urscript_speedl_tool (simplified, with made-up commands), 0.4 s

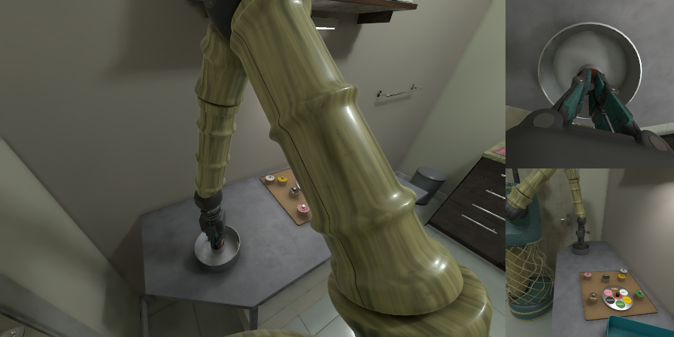R -137 637 420, 0 100 0, 100 0 -4, 9. Base. Camera 718, 0 58 81, 100 0 0

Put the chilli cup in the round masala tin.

speedl(in_tool([0.001, 0.000, 0.043, 0.02, -0.01, 0.00]), a=5)
rq_move(204)
set_base([0.000, 0.000, 0.000])
